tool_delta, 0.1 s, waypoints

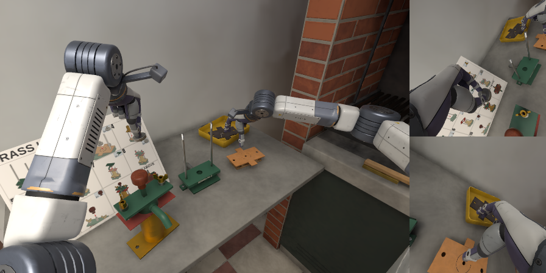R 107 494 754, -9 100 4, -42 -8 90, 92, tips 15 -7 124, 24 100 126, 6 101 126, -10 40 66, -22 39 59. L -183 293 487, 0 100 0, 10 0 -99, 2, tips 18 -35 124, 17 -58 126, 6 -45 62, -10 -43 55, -22 -42 51. Base. Camera 592, -1 55 84, 100 3 0

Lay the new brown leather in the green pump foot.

R506454504507501498501t500500500i500500500m500500500r500500499l501500500 L500500500500500500498t499486495i502514494m500500501r500501500l500500501 B500499500
